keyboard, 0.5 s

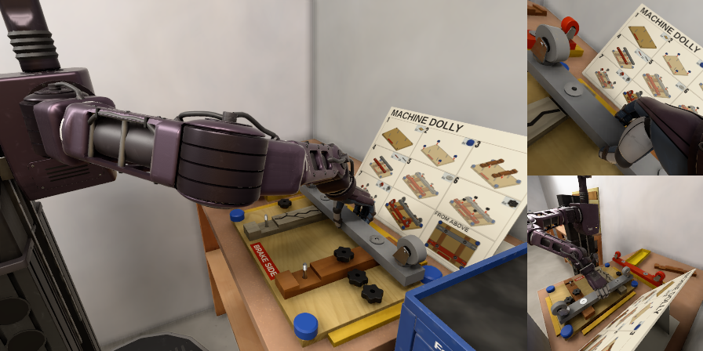R 163 381 582, -5 99 11, 86 -2 50, 36, tips 13 16 104, 17 66 105, 3 64 105, -10 62 102, -23 60 92. Base. Camera 435, -3 41 91, 100 7 0

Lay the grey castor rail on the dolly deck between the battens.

> a1 r9 x15
